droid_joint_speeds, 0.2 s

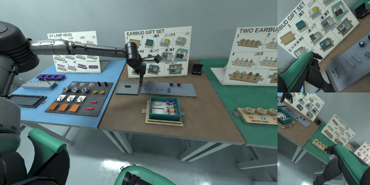R joints 92 135 -56 132 120 -68 -10, 302 -422 235, 0 0 -100, 98 21 0, 96, tips 15 -12 123, 21 106 124, 4 106 125, -13 107 122, -28 104 102. L joints 125 49 -121 107 64 -59 76, 591 198 72, -1 0 -100, -99 -16 1, 73, tips 15 13 123, 15 -106 123, 6 -44 74, -10 -41 65, -21 -40 59. Torso joints 178. Base. Camera 172 32 422, 62 30 -72, 36 -93 -8

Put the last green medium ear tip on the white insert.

[0.00, 0.00, 0.00, 0.00, 0.00, 0.00, 0.00, 0.00, 0.000, 0.000, 0.000, 0.000, 0.000, 0.000, 0.000, 0.000, 0.000, 0.000, 0.000, 0.000, 0.000, 0.000, 0.000, -0.04, -0.01, -0.01, -0.01, -0.04, 0.02, 0.03, 0.44, 0.000, -0.047, 0.002, -0.001, 0.061, -0.012, 0.000, 0.000, 0.000, 0.000, 0.005, 0.007, 0.000, 0.000, 0.000, 0.000, 0.000, 0.000, 0.00]
